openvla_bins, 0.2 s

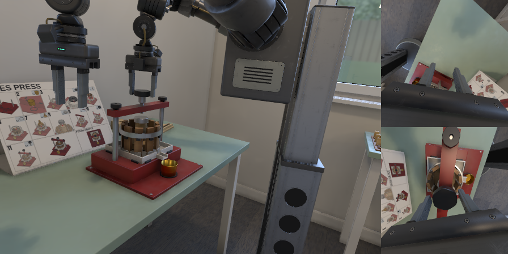R -166 -119 885, -9 96 27, 97 14 -18, 65. L -260 -58 561, -9 96 27, -97 -15 20, 44. Base. Camera 1174, 9 -96 -27

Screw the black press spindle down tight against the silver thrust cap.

127 128 127 135 51 106 151 128 128 128 128 128 128 102 128 128 128
